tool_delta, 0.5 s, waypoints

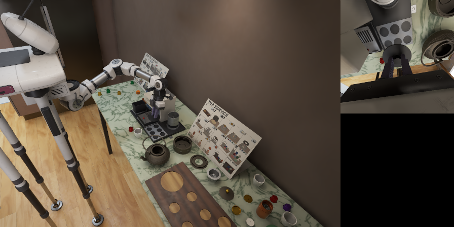R -70 791 978, -19 98 -11, 54 0 -84, 20. Base. Camera 964, 3 62 78, 100 -4 0

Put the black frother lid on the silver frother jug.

R625507471500502499492 B500500500
